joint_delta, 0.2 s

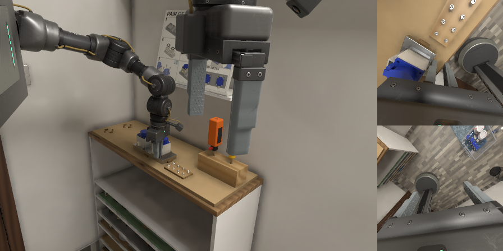R joints -28 136 36 114 -71 35 145, 442 -396 467, 0 0 -100, 0 -100 0, 110. L joints 77 33 -107 82 -67 -9 97, 533 301 70, -1 5 -100, -67 -74 -3, 17. Torso joints 918. Base. Camera 316 -661 570, 32 88 -35, 95 -32 5

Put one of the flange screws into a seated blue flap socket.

R500499500502500499502500 L500424463384552557326500 T501 B500500500
